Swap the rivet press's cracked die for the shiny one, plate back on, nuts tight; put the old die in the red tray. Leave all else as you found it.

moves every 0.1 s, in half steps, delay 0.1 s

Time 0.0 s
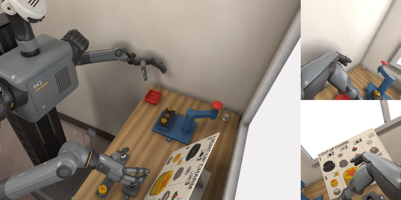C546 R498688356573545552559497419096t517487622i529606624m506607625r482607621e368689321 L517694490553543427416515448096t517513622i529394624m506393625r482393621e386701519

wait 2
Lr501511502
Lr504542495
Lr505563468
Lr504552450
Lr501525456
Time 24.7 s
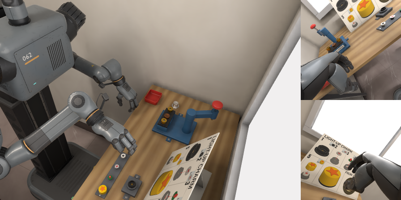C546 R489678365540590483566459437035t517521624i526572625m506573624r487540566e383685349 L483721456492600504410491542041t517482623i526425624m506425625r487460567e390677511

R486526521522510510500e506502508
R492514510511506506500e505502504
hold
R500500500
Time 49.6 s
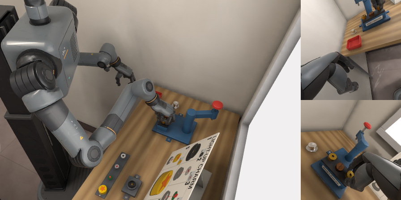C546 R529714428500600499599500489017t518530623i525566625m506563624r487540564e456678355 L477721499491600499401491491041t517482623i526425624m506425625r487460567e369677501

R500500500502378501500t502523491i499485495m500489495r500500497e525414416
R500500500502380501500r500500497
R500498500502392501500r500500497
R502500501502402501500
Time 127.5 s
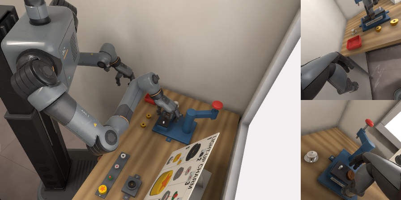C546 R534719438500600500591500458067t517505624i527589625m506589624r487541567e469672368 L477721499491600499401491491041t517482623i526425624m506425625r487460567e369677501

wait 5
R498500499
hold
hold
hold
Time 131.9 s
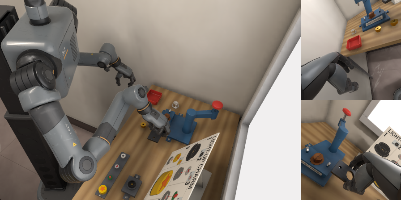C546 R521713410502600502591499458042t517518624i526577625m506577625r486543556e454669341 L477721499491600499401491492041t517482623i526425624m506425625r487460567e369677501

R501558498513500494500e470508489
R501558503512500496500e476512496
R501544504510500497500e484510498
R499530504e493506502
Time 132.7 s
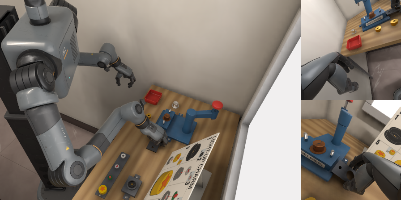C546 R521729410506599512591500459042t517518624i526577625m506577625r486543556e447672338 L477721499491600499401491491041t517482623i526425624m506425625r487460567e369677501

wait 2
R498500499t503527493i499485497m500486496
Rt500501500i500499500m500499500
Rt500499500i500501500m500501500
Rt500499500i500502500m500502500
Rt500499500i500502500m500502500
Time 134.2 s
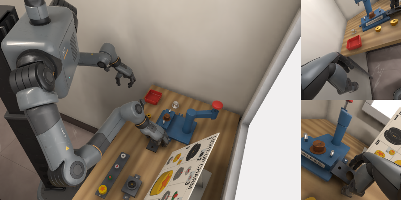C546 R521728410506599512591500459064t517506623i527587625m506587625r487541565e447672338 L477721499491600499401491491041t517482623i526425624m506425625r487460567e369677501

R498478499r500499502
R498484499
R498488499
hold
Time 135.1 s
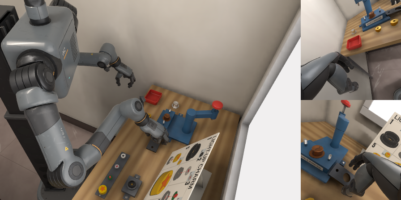C546 R520723409506599512591500459062t517507623i527586625m506586625r487540567e447671337 L477721499491600499401491491041t517482623i526425624m506425625r487460567e369677501

R499454502t500512500i499489500m500489500
R503434510498496499500t500512500i499488500m500488500e519484494
R506430519496484499500t500504500i500498500m500498499e529478495
R513448530487454493500t501520496i499491498m500490497r500501498e534466489
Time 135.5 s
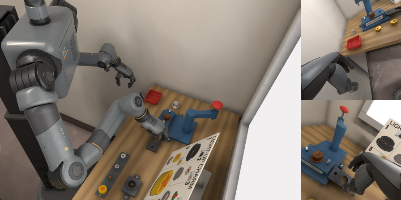C546 R520717410506599512591500459047t517514624i526579625m506579625r487540567e448669336 L477721499491600499401491491041t517482623i526425624m506425625r487460567e369677501

R516474539478426490500t500501500i500497500m500497500r500501500e534456482
R518490546472412488500t500501500i500498500m500499500e537454485
R520498552473410486500t501514497i499491499m500492499r500500499e539454491
R521502554475410487500t500498500i500500501m500501500r500499500e544454496
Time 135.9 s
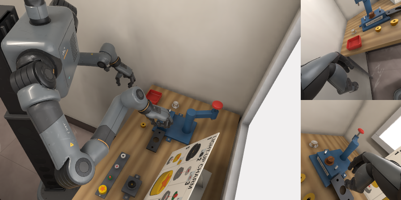C546 R524708418509600501599491506032t517523623i526572624m506572624r487541566e456661333 L477721499491600499401491491041t517482623i526425624m506425625r487460567e369677501

R521500556474408489500t499496501i500501500e548450502
R519500553474408489500m500505501r500500501e552446510
R518500553477412488500e554442515
R516502546479422488500t500498500i500501500
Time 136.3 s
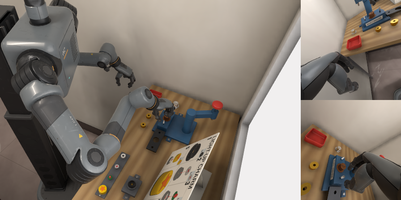C546 R529708429521597491573491568032t517523623i526572625m506572624r487540566e466650334 L477721499491600499401491491041t517482623i526425624m506425625r487460567e369677501

R515500537482436491500
R512500525487454493500
R507500515492472497500
R502500507498488499500
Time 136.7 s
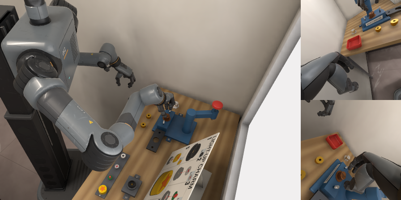C546 R532707437532594490533499595034t517521623i526572624m506572624r487540567e476640339 L477721499491600499401491491041t517482623i526425624m506425625r487460567e369677501

R499498502500496500500
hold
hold
R500512500
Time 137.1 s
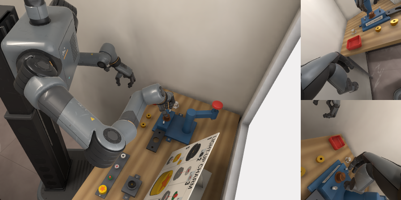C546 R533707438533594491527500596035t517521623i526572624m506572624r487540567e478638339 L477721499491600499401491491041t517482623i526425624m506425625r487460567e369677501

R500522500
R500532500
R502536501
R500532500
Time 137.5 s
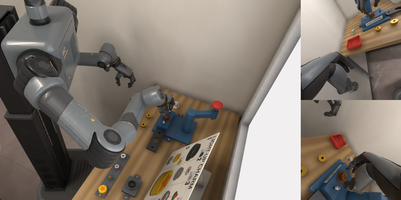C546 R533712438533594491527500596035t517521623i526572624m506572624r487540567e477641340 L477721499491600499401491491041t517482623i526425624m506425625r487460567e369677501

R500524500
R500516500
R499514497m500501501
hold
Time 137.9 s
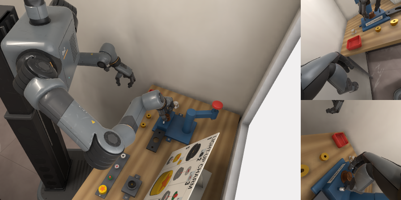C546 R533716438534594491527499596034t517521623i526572624m506571624r487540567e476644341 L477721499491600499401491491041t517482623i526425624m506425625r487460567e369677501

hold
Rt500504500i500496500m500497501
hold
R499512497497502503500t500504500i500496500m500496500
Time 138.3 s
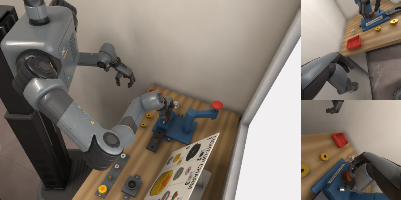C546 R533716438534594492527498596033t517522623i526572625m506571624r487540567e476645341 L477721499491600499401491491041t517482623i526425624m506425625r487460567e369677501

Rt500504500i500496500m500495500
R499514496i500496500m500495500
Rt500499500i500496500m500495500
Rt500499500i500501500m500501500
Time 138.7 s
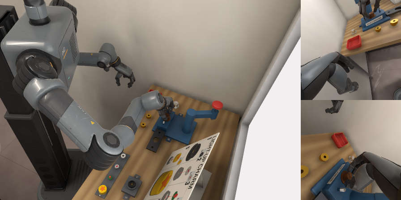C546 R533716439534594492527498596025t516525623i525567625m506568625r487540567e476645341 L477721499491600499401491491041t517482623i526425624m506425625r487460567e369677501

Rt501508498i500497499m500498499r500500499
Rt502517496i499492498m500494498r500500497
Rt502523493i499489497m500491497
Rm500490496r500500497
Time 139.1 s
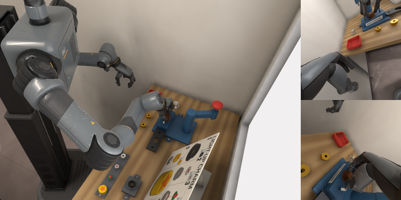C546 R533717438534594491527499596020t517528623i525565624m506565624r487540566e476645341 L477721499491600499401491491041t517482623i526425624m506425625r487460567e369677501

Ri499488497m500489496r500500497
Rr500500497
Rr500500497
Rt502521493r500500497
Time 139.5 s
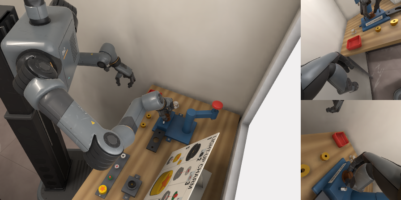C546 R533717438533594491528499596019t516528623i525564625m506564624r487540561e476645341 L477721499491600499401491491041t517482623i526425624m506425625r487460567e369677501

R500504500
R500500500i499489496r500501498
R500488500
R498472499
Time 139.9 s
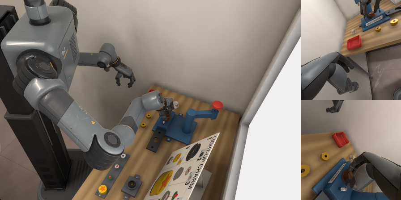C546 R533717438533594491528500596019t517528623i525564625m506564624r487541558e476645341 L477721499491600499401491491041t517482623i526425624m506425625r487460567e369677501

R497458503r500501498
R493450514t502518494i499491497m500491496
R486458540500502500500t502514496i499493498m500492497r500501499
R474480574t502517495i499492497e528512548
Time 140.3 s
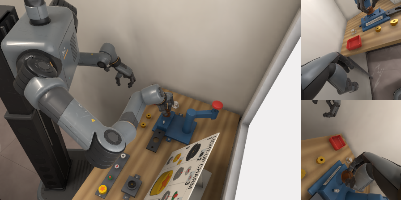C546 R532709439533594491528500596019t516528623i525564624m506564624r487542557e477641340 L477721499491600499401491491041t517482623i526425624m506425625r487460567e369677501

R466498596499504502500t502519494i499490497m500490496e531528568
R464504604500506500500t502522494i499489497m500489496e527538579
R463502606t502522493
R462502603500504500500
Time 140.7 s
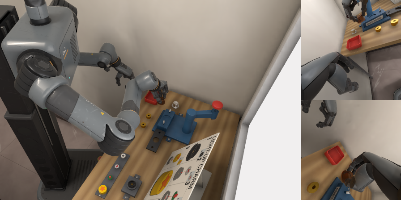C546 R525708460532594490531500595019t517528623i525565624m506564624r486543557e483646353 L477721499491600499401491491041t517482623i526425624m506425625r487460567e369677501

R464506596500504500500t502521493m500489495
R470516585501504498500
R479526558
R488536528500502500500
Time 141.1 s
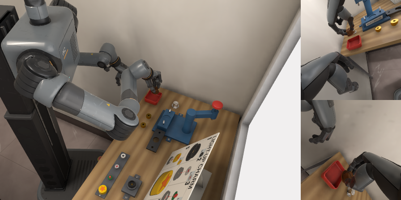C546 R518710480532594488534500594019t517528623i525565625m506564624r486543557e486653372 L477721499491600499401491491041t517482623i526425624m506425625r487460567e369677501

R496534505
R499524497
R501514498
hold
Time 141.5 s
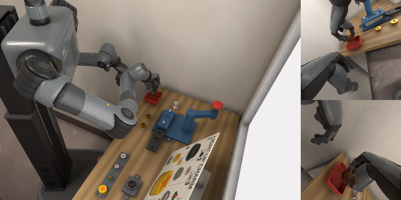C546 R517716482532594488534500594019t517528623i525565625m506564624r486543557e484657376 L477721499491600499401491491041t517482623i526425624m506425625r487460567e369677501

hold
hold
hold
R498510499
R497520501501498498500
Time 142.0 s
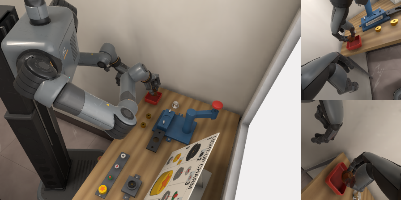C546 R518717482532594488534500594019t517528623i525565625m506564624r486543557e484657376 L477721499491600499401491491041t517482623i526425624m506425625r487460567e369677501

R497530501e495508502
R500534500
R500526500
R498518499
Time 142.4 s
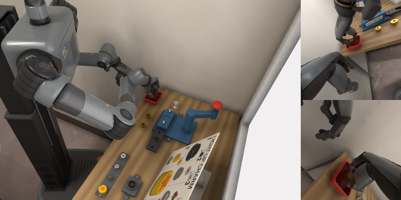C546 R517724482533594488533500594019t517528623i525565625m506564624r486543557e482659377 L477721499491600499401491491041t517482623i526425624m506425625r487460567e369677501

R500508500
R500504500
hold
hold
hold
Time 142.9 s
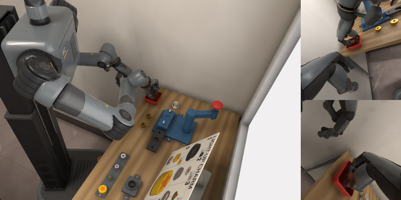C546 R517726482533594489533500594019t517528623i525565625m506564624r486543557e482661377 L477721499491600499401491491041t517482623i526425624m506425625r487460567e369677501

Rt500511497i500494498m500494498
Rt500499500i500499500m500499500
R500496500i500501500m500501500
Rt500499500i500502500m500502500
R500494500t500499500i500503500m500503500
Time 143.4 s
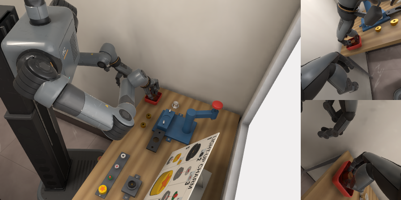C546 R517725482533594489533500594022t517526623i525565625m506565624r486543557e482661377 L477721499491600499401491491041t517482623i526425624m506425625r487460567e369677501

R501488498t500498500i500503500m500503500
R503462499t500494500i501506500m500506500r500499504
R508438496501504503500t500495500r500498506
R537444485507520511500m500504500r500498507
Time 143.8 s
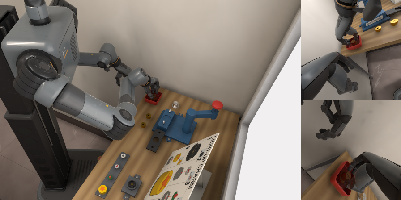C546 R517721482533594489533500594029t517524623i526569625m506569624r487542557e483659377 L477721499491600499401491491041t517482623i526425624m506425625r487460567e369677501

R568468475513536517500r500499505e506488489
R595490465517550523500i500501500r500500504
R609504462520556526500
R600510463519552526500r500500502
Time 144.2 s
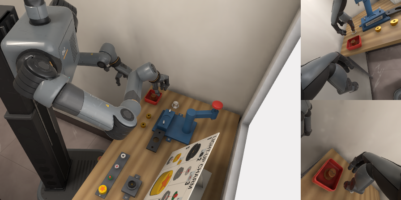C546 R530714477519598491555497583036t516520623i526573625m506573624r487540565e484656375 L477721499491600499401491491041t517482623i526425624m506425625r487460567e369677501

R581508469516544520500
R554504479511532512500
R532502486506518506500
R515500493503508503500
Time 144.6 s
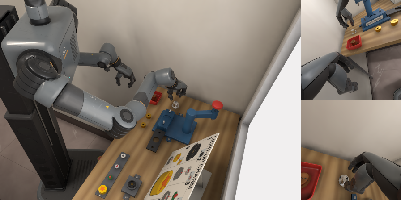C546 R547715471501600499579499561036t516520623i526573625m506573624r487540567e483658377 L477721499491600499401491491041t517482623i526425624m506425625r487460567e369677501

hold
hold
R502524501t500499500i500501500m500502500
R504548499498500499500e495510513
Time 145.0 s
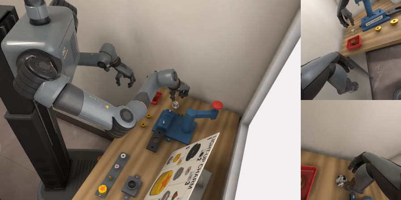C546 R549716470500600501582500558036t516520623i526573625m506573624r487540567e483658377 L477721499491600499401491491041t517482623i526425624m506425625r487460567e369677501

R503552499m500501500e493510513
R503542499
R500530500
R498518499
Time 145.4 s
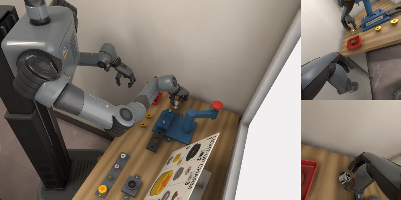C546 R550725470500600500582500558038t516519623i526574625m506575625r487540567e482660380 L477721499491600499401491491041t517482623i526425624m506425625r487460567e369677501

R500508500
R500502500
hold
hold
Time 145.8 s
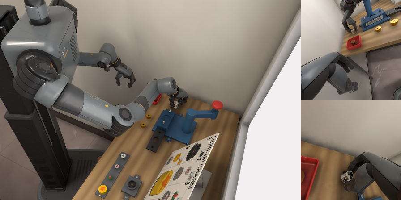C546 R549728470500600500581500558038t516519623i526574625m506575625r487540567e481661381 L477721499491600499401491491041t517482623i526425624m506425625r487460567e369677501

Rt500506500i499494500m500495500
Rt500511500i499489500m500489500
Rt500503500i500497500m500497500
Rt501505499i500498499m500498499r500500499
Rt501510497i500497498m500498498r500500497
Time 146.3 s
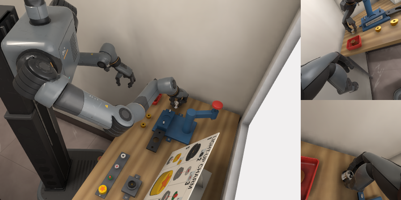C546 R549728470500600500582500558025t516525624i525567625m506568625r487540567e481661381 L477721499491600499401491491041t517482623i526425624m506425625r487460567e369677501

Rt502520495i499490498m500491497
Ri499490498r500500497
Rt502515496i499489498r500500497
R500488500t503515496i499487497m500495499r500500497
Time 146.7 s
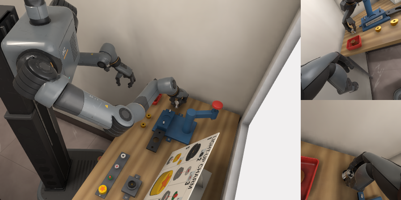C546 R549728470500600500581500558018t516531622i525568625m506564623r487540564e481661381 L477721499491600499401491491041t517482623i526425624m506425625r487460567e369677501

R500470500t502509498i499490498m500497500r500500497
R500442500t502511497r500500497
R497420497t502510497m500498499
R492416487500508500500t502513496i499490497m500497498r500501498
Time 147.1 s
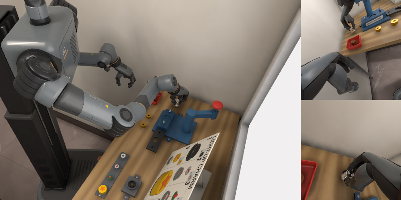C546 R549722470500600500582500558019t516530623i525568625m506563624r487540560e483659379 L477721499491600499401491491041t517482623i526425624m506425625r487460567e369677501

R483432469500522500500t503515496i499489497m500496498r500501498e503488461
R472456446500538500500t503516495i499488496m500495498e491504452
R463478425500552500500r500501499e476520447
R458490413499562502500
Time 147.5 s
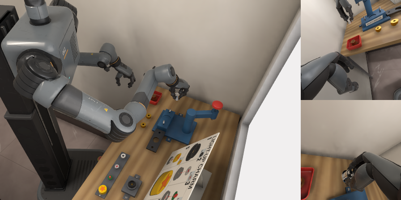C546 R546707463501600500589499545018t516530623i525567625m506563623r487541557e483657371 L477721499491600499401491491041t517482623i526425624m506425625r487460567e369677501

R456496408499564502500i499488497m500496499r500501499
R458504415500560500500
R464514428500552500500
R475526451499538502500
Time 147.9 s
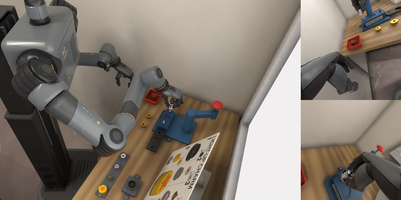C546 R537706445501600501600499501018t516530623i525568625m506563623r486542556e475664361 L477721499491600499401491492041t517482623i526425624m506425625r487460567e369677501

R490536475497518501500e487512495
R496536494e496506501
R500526500e497504501
R500516500e497502501
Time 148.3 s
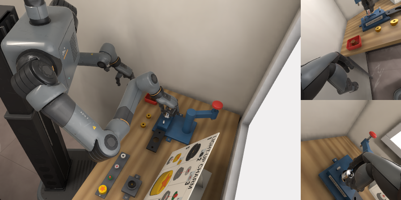C546 R534712438501600500599499485018t516530623i525568625m506563623r486543556e471667359 L477721499491600499401491491041t517482623i526425624m506425625r487460567e369677501

hold
hold
hold
hold
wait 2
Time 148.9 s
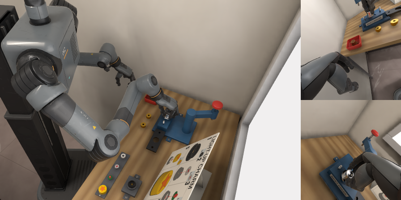C546 R534714438500600500599500485018t516530623i525568625m506563623r486543556e471668359 L477721499491600499401491491041t517482623i526425624m506425625r487460567e369677501

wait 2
R496500499
R493502495
R493506495502500501500
R496508499
R500508500
